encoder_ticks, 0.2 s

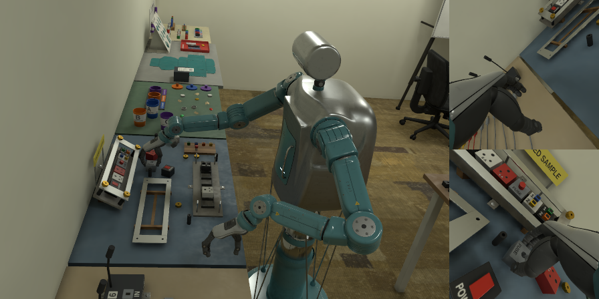R joints 50 19 -29 47 27 -48 11, 655 -296 32, 0 0 -100, 100 -3 0, 39, tips 15 19 124, 21 73 125, 4 72 125. L joints -16 67 0 129 35 -58 43, 381 359 122, 0 0 -100, -100 1 0, 73, tips 15 -3 124, 21 -91 126, 4 -91 125. Torso joints 348. Base. Camera 530 1299 1023, -11 -87 -49, -99 8 9
2617,2264,1713,2581,2351,1504,2174,39,15,19,124,21,73,125,4,72,125,1867,2806,2048,3521,2444,1388,2533,73,15,-3,124,21,-91,126,4,-91,125,348,0,0,2048

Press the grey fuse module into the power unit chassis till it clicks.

2617,2264,1713,2580,2351,1504,2174,24,18,51,115,21,52,119,4,61,122,1867,2805,2048,3521,2444,1388,2533,73,16,-3,124,21,-91,126,4,-90,125,348,0,0,2048
